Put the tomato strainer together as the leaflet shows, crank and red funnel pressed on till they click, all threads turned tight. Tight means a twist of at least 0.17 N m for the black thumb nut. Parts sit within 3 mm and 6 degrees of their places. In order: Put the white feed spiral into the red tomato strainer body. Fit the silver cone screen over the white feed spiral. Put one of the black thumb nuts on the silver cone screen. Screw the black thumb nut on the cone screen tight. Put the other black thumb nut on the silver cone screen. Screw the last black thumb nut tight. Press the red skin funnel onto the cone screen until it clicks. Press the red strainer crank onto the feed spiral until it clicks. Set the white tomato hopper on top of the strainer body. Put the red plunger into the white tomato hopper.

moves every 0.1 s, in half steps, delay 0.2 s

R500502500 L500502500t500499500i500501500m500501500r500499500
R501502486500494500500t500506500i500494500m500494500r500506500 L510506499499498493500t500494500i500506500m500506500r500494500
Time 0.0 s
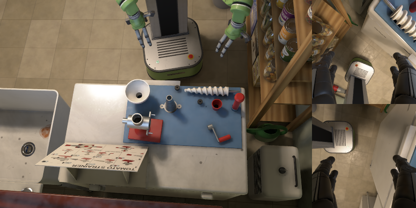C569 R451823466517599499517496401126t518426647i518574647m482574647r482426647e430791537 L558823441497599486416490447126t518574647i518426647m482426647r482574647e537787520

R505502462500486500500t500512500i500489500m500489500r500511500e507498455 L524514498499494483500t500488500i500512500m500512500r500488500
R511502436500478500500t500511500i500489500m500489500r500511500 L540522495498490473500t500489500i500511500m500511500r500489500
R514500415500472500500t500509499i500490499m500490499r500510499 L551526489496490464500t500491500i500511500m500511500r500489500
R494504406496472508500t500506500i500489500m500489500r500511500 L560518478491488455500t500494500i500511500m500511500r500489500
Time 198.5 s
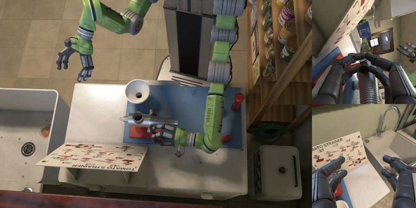C569 R392756380456558431416500554084t518450647i518550647m482550647r482450646e440786456 L465823334402502517504406534000t518508643i518495642m482483646r482518646e537800396

L500502503t500485493i500521490m500526488r500471486
Lt500476487i500532480m500538477r500460476
Lt500483490i500524484m500536478r500461477
Lt500492495i500513492m500527486r500470485
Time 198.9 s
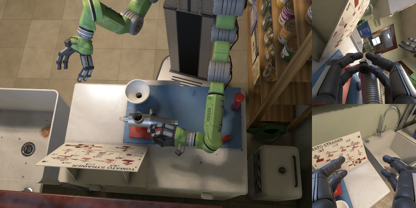C569 R392756380456558431416500554084t518450647i518550647m482550647r482450646e440786456 L465822334402503517504409542000t518507643i518494641m482484646r482517646e538801397

Lt500507501i500494502m500508496r500490495
Lt500519504i500479506m500494501r500504500
Lt500518504i500478506m500492501r500506500
Lt500512503i500484504m500491501r500506501
Lm500495501
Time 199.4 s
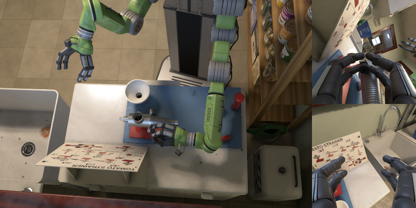C569 R392756380456558431416500554084t518450647i518550647m482550647r482450646e440786456 L465822334402503517504409542017t518519645i518485644m482482646r482520646e538801397

L500500500504500499500t500500501i500499500m500499500r500502500
L500502500513500500500t500499500r500500499
L500506500530500498500r500499500
L502508499546500495500
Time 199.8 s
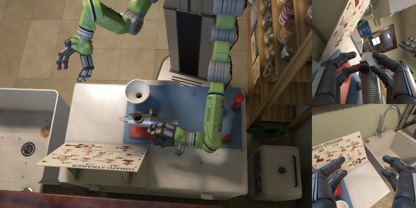C569 R392756380456558431416500554084t518450647i518550647m482550647r482450646e440786456 L465823334402504517504409541035t518526647i518475646m482476647r482524647e538801397

L502508499556500495500i500501500
L501512502561500495500t500499500
L500512503563500494500
L500510503560500494500
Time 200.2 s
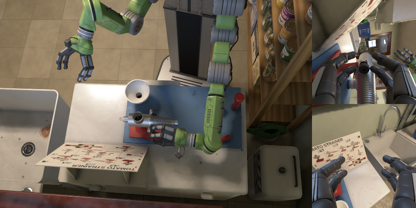C569 R392756380456558431416500554084t518450647i518550647m482550647r482450646e440786456 L465824333402500518501400507033t518524646i518476646m482476646r482523647e537799394

L500508503550500494500
L501508504537500497500
L501504502520500499500
L501502502
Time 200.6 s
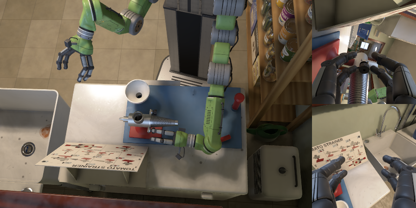C569 R392756380456558431416500554084t518450647i518550647m482550647r482450646e440786456 L465826334402497517498405470031t518524646i518476646m482476646r482523647e537798393

hold
hold
L500500503500502497500t500498500i500502500m500502500r500497500
Lt500492500i500508500m500508500r500495500
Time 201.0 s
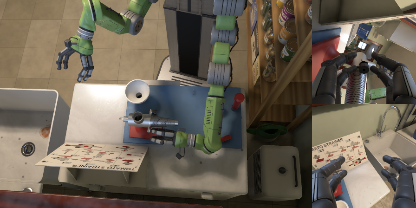C569 R392756380456558431416500554084t518450647i518550647m482550647r482450646e440786456 L465826334402496517497408462031t518524646i518476646m482476646r482523647e537797392

Lt500496500i500510500m500504500r500495500
Lt500496500i500504500m500505500r500495500
Lt500496500i500504500m500505500r500495500
Lt500498500i500501500m500502500r500499499
